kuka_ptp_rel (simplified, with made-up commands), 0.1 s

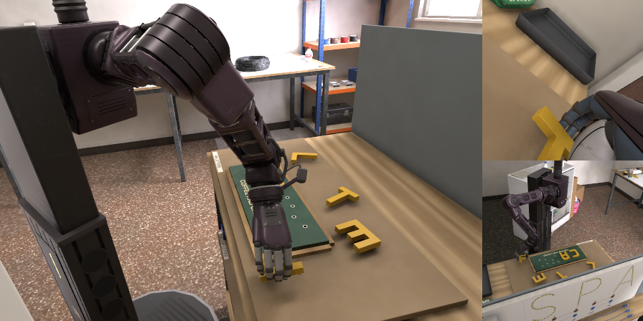R joints 62 114 -116 122 49 -74 160, 76 -519 910, -1 0 -100, -69 -73 1, 43, tips 14 9 105, 17 65 105, 3 65 105, -11 64 103, -23 62 92. Torso joints 747. Base. Camera -273 -765 1341, 66 61 -45, 65 -75 -7

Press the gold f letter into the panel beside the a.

PTP_REL {A1 -2.06, A2 1.10, A3 1.78, A4 3.09, A5 -3.52, A6 0.21, A7 -2.24}
GRIP(28.0)
SET_thumb({thumb_x -0.2, thumb_y 1.5, thumb_z -0.1})
SET_index({index_x 0.0, index_y -3.3, index_z -0.3})
SET_middle({middle_x -0.4, middle_y -3.2, middle_z -1.0})
SET_little({little_x 0.0, little_y -3.5, little_z 0.0})
